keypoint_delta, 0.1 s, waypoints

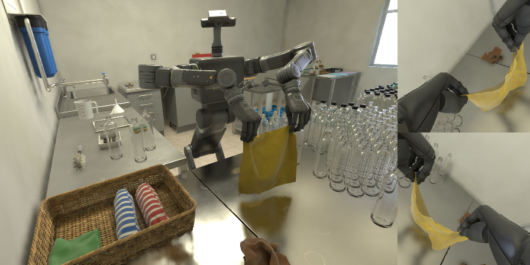R 172 316 705, 1 100 1, 58 0 -81, 0, tips 13 46 125, 22 49 125, 1 51 127, -13 47 122, -28 49 110. L 352 316 775, -2 100 0, -13 0 99, 0, tips 15 -49 121, 22 -55 126, 4 -54 124, -12 -49 122, -27 -51 109. Base. Camera 604, -2 38 93, 100 4 0

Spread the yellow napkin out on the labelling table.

R499500500501499501501499501t507533483i497482492m504488494r500500500l500500500 L500500500500500504501500495t503480489i497517492m500506498r500499500l500499500 B500500500
